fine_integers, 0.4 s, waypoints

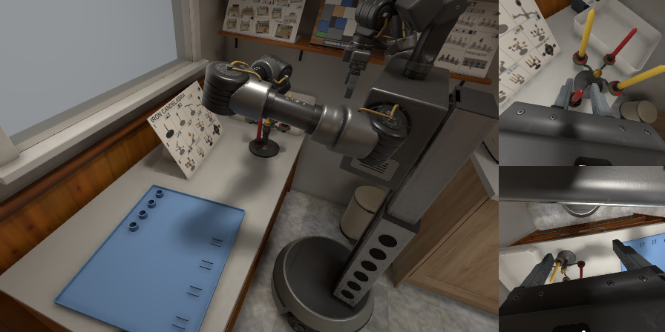R 210 14 462, 0 0 -100, -26 97 0, 110. L 510 20 290, 48 -52 -71, -73 -68 0, 33. Base. Camera 73 863 766, 37 -67 -64, -84 -54 8
20992,1406,46235,-4109,31120,16,11000,51024,2047,28969,24262,-10598,10055,3317,0,0,0

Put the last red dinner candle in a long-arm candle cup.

20984,1460,46236,-4110,31119,8,11000,49445,5194,30786,24264,-10597,10062,10196,-1,0,4
